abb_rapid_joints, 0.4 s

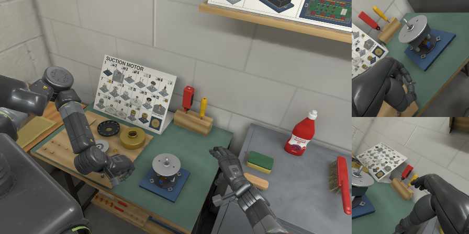R joints 96 53 -128 87 -136 -30 -134, 558 -184 152, 33 56 -76, 49 59 64, 96, tips 15 -12 123, 21 106 124, 4 106 125, -13 107 122, -28 104 102. L joints 90 28 -122 134 30 -84 115, 341 76 68, 2 3 -100, -100 8 -2, 0, tips 18 -36 106, 19 -55 108, 7 -45 64, -10 -41 57, -22 -41 52. Torso joints 317. Base. Camera -17 -388 868, 63 44 -64, 62 -79 7
T_ROB_R: MoveAbsJ [95.6,53.0,-127.6,86.7,-135.7,-30.2,-134.1], vmax, fine, tool0;
T_ROB_R: g_MoveTo 96.0;
T_ROB_R: Set_thumb [14.9,-12.1,123.1];
T_ROB_R: Set_index [21.1,105.7,124.2];
T_ROB_R: Set_middle [4.0,106.3,125.3];
T_ROB_R: Set_ring [-12.5,106.7,121.6];
T_ROB_R: Set_little [-28.1,104.4,102.2];
T_ROB_L: MoveAbsJ [90.5,27.6,-121.7,133.9,29.6,-83.8,115.2], vmax, fine, tool0;
T_ROB_L: g_MoveTo 0.0;
T_ROB_L: Set_thumb [17.5,-36.1,106.0];
T_ROB_L: Set_index [18.7,-54.7,108.0];
T_ROB_L: Set_middle [6.7,-44.7,64.1];
T_ROB_L: Set_ring [-10.2,-41.4,57.3];
T_ROB_L: Set_little [-21.7,-41.3,51.8];
Set_torso [317.0];
Set_base [0.0,0.0,0.0];

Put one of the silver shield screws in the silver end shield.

T_ROB_R: MoveAbsJ [95.6,53.1,-127.6,86.8,-135.7,-30.2,-134.1], vmax, fine, tool0;
T_ROB_R: Set_thumb [14.9,-12.0,123.1];
T_ROB_R: Set_ring [-12.6,106.7,121.6];
T_ROB_L: MoveAbsJ [99.1,23.3,-127.0,133.4,24.3,-77.4,97.0], vmax, fine, tool0;
T_ROB_L: Set_thumb [17.8,-38.9,104.7];
T_ROB_L: Set_index [19.4,-52.1,106.3];
T_ROB_L: Set_middle [6.7,-44.8,64.1];
T_ROB_L: Set_ring [-10.4,-41.6,57.2];
T_ROB_L: Set_little [-21.2,-40.9,51.9];
Set_base [-0.1,-0.1,0.0];
